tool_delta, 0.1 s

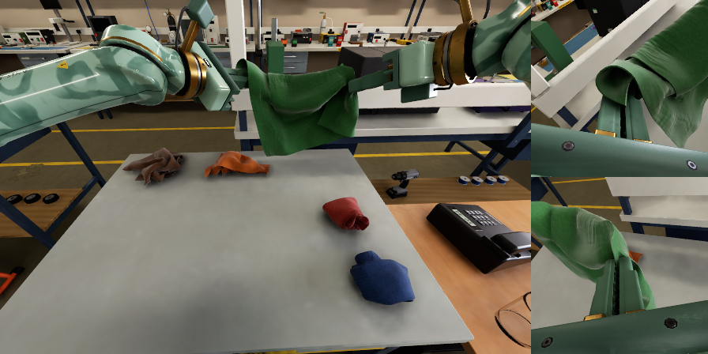R 169 110 390, -54 45 71, 82 11 56, 3. L -39 115 443, 62 26 74, 56 52 -64, 2. Base. Head -3 40. Camera 1272, 0 64 76, 100 0 0

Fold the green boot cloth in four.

R482496506503501496501 L509496481496489512498 B500500500
